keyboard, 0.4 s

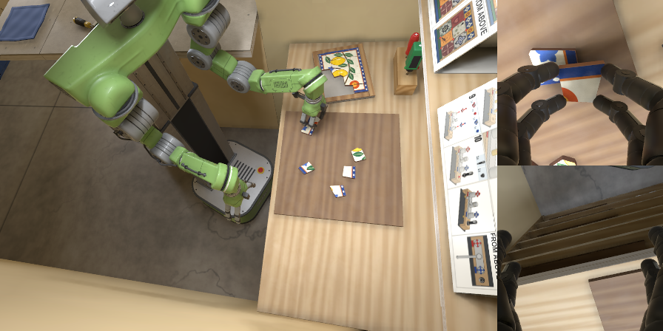R -225 1079 318, 0 100 0, 38 0 93, 126, tips 18 -74 147, 18 74 147, -18 74 147, -18 -74 147. L 67 1114 659, 3 100 0, 60 -1 80, 39, tips 18 27 146, 18 -28 146, -18 -22 146, -18 22 146. Base. Camera 2050, -17 91 39, 98 18 0

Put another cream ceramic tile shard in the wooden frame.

L> d32 w62 k2 q38 l1 x15
